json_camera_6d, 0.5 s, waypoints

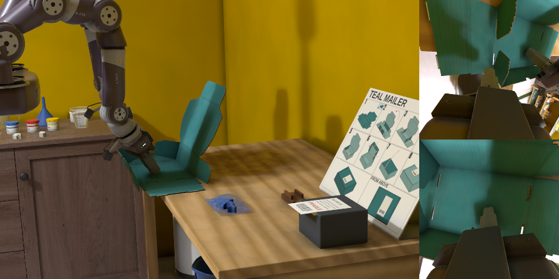R -165 88 2086, 47 74 48, 58 15 -80, 0. L -264 15 2247, 35 92 -20, 11 -25 -96, 0. Base. Camera 1322, -4 -98 -21
{"right": {"position": [-0.165, 0.088, 2.086], "rotation": [0.660, -0.660, 0.359, 0.584, 0.150, -0.797], "gripper": 0.000}, "left": {"position": [-0.264, 0.015, 2.247], "rotation": [0.930, -0.311, 0.194, 0.115, -0.255, -0.960], "gripper": 0.000}, "base": [0.000, 0.000, 0.000]}

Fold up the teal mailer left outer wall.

{"right": {"position": [-0.165, 0.098, 2.088], "rotation": [0.665, -0.652, 0.364, 0.585, 0.152, -0.797], "gripper": 0.000}, "left": {"position": [-0.319, 0.077, 2.266], "rotation": [0.810, -0.582, 0.073, -0.025, -0.160, -0.987], "gripper": 0.000}, "base": [0.000, 0.000, 0.000]}
